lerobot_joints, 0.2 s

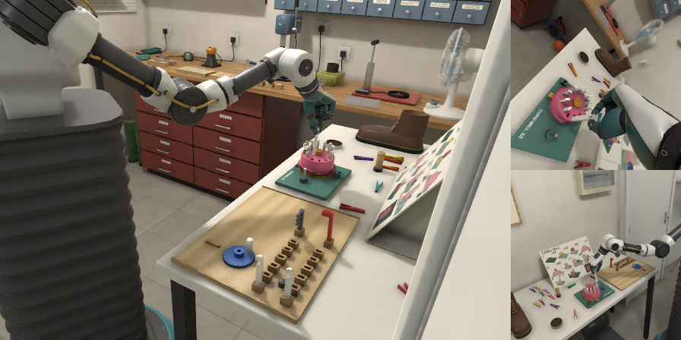R joints 48 -6 63 -3 -73 -25, 680 -184 176, 8 -24 -97, 92 40 -2, 2, tips 15 35 124, 16 57 125, 7 45 62, -10 43 56, -22 42 51. Torso joints 459. Base. Camera -8 -953 535, 47 76 -45, 86 -51 5
{"j1.pos": 48.0, "j2.pos": -6.0, "j3.pos": 63.0, "j4.pos": -3.3, "j5.pos": -72.6, "j6.pos": -25.4, "grip.pos": 2, "thumb_x.pos": 15.2, "thumb_y.pos": 34.7, "thumb_z.pos": 123.7, "index_x.pos": 15.9, "index_y.pos": 57.4, "index_z.pos": 124.9, "middle_x.pos": 6.9, "middle_y.pos": 45.3, "middle_z.pos": 62.5, "ring_x.pos": -10.5, "ring_y.pos": 43.1, "ring_z.pos": 55.8, "little_x.pos": -22.1, "little_y.pos": 41.9, "little_z.pos": 51.1, "t1.pos": 458.7, "forward.pos": 0.0, "left.pos": 0.0, "turn_left.pos": 0.0}

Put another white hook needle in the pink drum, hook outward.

{"j1.pos": 47.7, "j2.pos": -6.7, "j3.pos": 60.7, "j4.pos": -3.2, "j5.pos": -69.3, "j6.pos": -26.9, "grip.pos": 0, "thumb_x.pos": 17.0, "thumb_y.pos": 50.3, "thumb_z.pos": 118.1, "index_x.pos": 18.6, "index_y.pos": 42.3, "index_z.pos": 119.0, "middle_x.pos": 6.8, "middle_y.pos": 44.5, "middle_z.pos": 63.2, "ring_x.pos": -10.7, "ring_y.pos": 43.4, "ring_z.pos": 55.6, "little_x.pos": -21.6, "little_y.pos": 41.5, "little_z.pos": 51.1, "t1.pos": 458.7, "forward.pos": -0.1, "left.pos": 0.0, "turn_left.pos": 0.0}
